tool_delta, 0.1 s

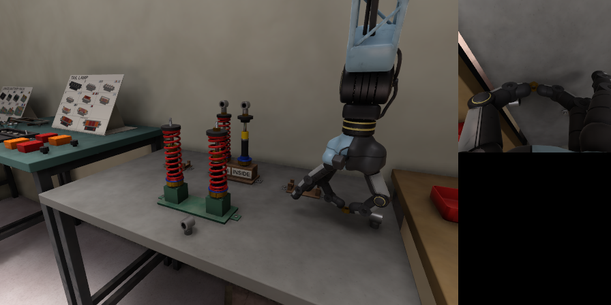R 268 285 478, 1 100 0, -68 0 73, 9, tips 0 -19 158, 30 112 167, 0 14 160, -30 113 166. Camera 343, 0 30 95, 100 0 0

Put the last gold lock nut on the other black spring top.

R510553467500501501491t500507496i500495503m500489495r500498501
